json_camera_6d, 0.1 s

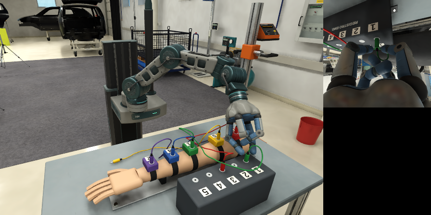R 280 131 629, 8 94 -34, 77 -28 -57, 0, tips 0 -28 157, 28 0 158, 0 -16 129, 24 0 98. Base. Camera 552, 1 -91 -42
{"arm": {"position": [0.280, 0.131, 0.629], "rotation": [0.632, 0.215, 0.745, 0.771, -0.277, -0.574], "gripper": 0.000, "thumb": [0.000, -0.028, 0.157], "index": [0.028, 0.000, 0.158], "middle": [0.000, -0.016, 0.129], "ring": [0.024, 0.000, 0.098]}, "base": [0.000, 0.000, 0.000]}

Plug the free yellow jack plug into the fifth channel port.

{"arm": {"position": [0.280, 0.127, 0.630], "rotation": [0.632, 0.215, 0.745, 0.771, -0.277, -0.574], "gripper": 0.000, "thumb": [0.000, -0.028, 0.157], "index": [0.028, 0.000, 0.157], "middle": [0.000, -0.018, 0.127], "ring": [0.023, 0.000, 0.099]}, "base": [0.000, 0.000, 0.000]}
